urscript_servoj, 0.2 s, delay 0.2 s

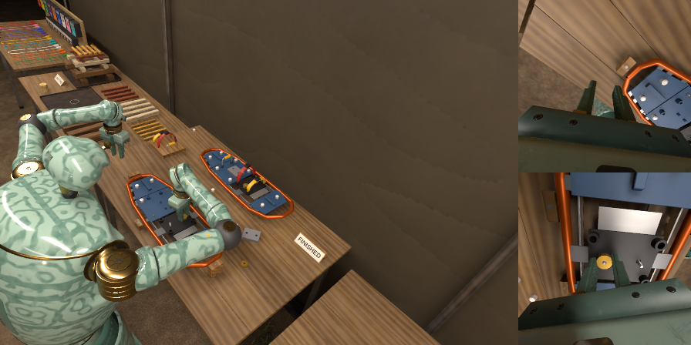R joints 99 20 -83 105 -135 119 123, 473 -38 875, 1 0 -100, -98 -19 -1, 24. L joints 110 74 -81 115 143 -129 -72, 453 370 953, 0 1 -100, 34 -94 -1, 29. Torso joints 204. Base. Camera -77 -744 1829, 64 45 -62, 65 -75 12
servoj([1.7207, 0.3481, -1.4436, 1.8250, -2.3516, 2.0712, 2.1474]) # right
rq_move(199) # right
servoj([1.9142, 1.2892, -1.4068, 2.0010, 2.5022, -2.2482, -1.2650]) # left
rq_move(187) # left
set_torso([0.204])
set_base([0.000, 0.000, 0.0000])

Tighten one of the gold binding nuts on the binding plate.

servoj([1.7184, 0.3483, -1.4428, 1.8259, -2.3539, 2.0729, 2.1570]) # right
rq_move(164) # right
set_base([0.000, 0.000, 0.0003])
